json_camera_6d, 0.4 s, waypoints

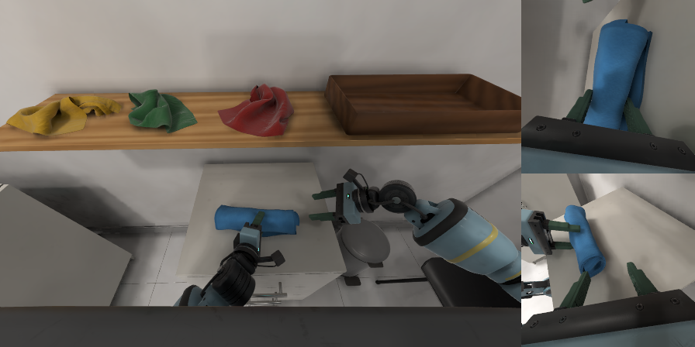R 172 103 550, -74 24 63, 31 -71 63, 66. L 0 160 563, 27 -37 89, -4 92 39, 54. Base. Head 0 49. Camera 1323, 0 -66 -75
{"right": {"position": [0.172, 0.103, 0.550], "rotation": [-0.603, -0.657, -0.452, 0.306, -0.714, 0.629], "gripper": 0.066}, "left": {"position": [0.000, 0.160, 0.563], "rotation": [0.961, 0.145, -0.235, -0.042, 0.918, 0.394], "gripper": 0.054}, "base": [0.000, 0.000, 0.000], "head": [0.002, 0.851]}

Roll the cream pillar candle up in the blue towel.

{"right": {"position": [0.172, 0.103, 0.550], "rotation": [-0.603, -0.657, -0.452, 0.306, -0.714, 0.629], "gripper": 0.066}, "left": {"position": [0.000, 0.184, 0.535], "rotation": [0.961, 0.143, -0.236, -0.040, 0.918, 0.394], "gripper": 0.066}, "base": [0.000, 0.000, 0.000], "head": [0.002, 0.849]}
